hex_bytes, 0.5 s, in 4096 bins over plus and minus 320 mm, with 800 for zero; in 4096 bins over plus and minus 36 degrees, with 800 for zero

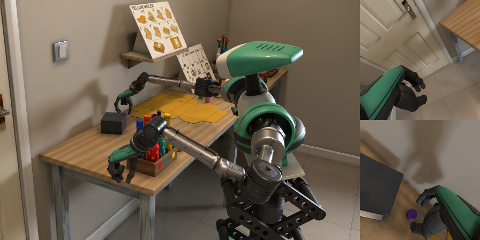R -268 764 2045, 0 100 0, -95 1 32, 46, tips 15 16 124, 24 77 125, 6 77 125, -10 40 66, -21 39 59. L -143 629 1090, 0 100 -1, 94 0 -34, 13, tips 15 -33 124, 24 -61 125, 6 -61 125, -10 -40 66, -21 -40 59. Base. Camera 822, 2 36 93, 100 -5 0

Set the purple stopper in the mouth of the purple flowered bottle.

7FC8028498008008009FA8008208008007E38008007E9800800800800800800800800800800800800800DE1800800800800800800800800800800800800800800800800800800
